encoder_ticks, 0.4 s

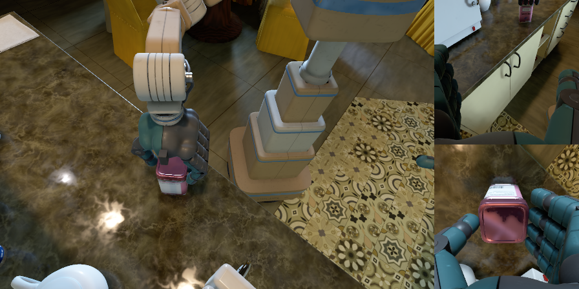R joints 17 60 83 -120 102 97, 461 -577 131, 0 1 -100, 13 99 1, 75, tips 0 -56 180, 43 45 184, 14 45 184, -14 45 184, -43 45 184. L joints 49 12 52 81 -93 8, 635 -1 217, -8 -91 -40, -99 10 -2, 156, tips 0 97 180, 43 -93 183, 14 -93 183, -14 -93 183, -43 -93 183. Torso joints 670. Camera 749 -543 658, -53 12 -84, 10 99 9
2240,2731,2994,677,3211,3147,75,0,-56,180,43,45,184,14,45,184,-14,45,184,-43,45,184,2608,2188,2637,2967,993,2134,156,0,97,180,43,-93,183,14,-93,183,-14,-93,183,-43,-93,183,670

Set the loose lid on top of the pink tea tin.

2239,2730,2996,676,3211,3149,78,0,-57,180,43,46,184,14,46,184,-14,46,184,-43,46,184,2609,2188,2635,2967,993,2133,156,0,97,180,43,-93,183,14,-93,183,-14,-93,183,-43,-93,183,670
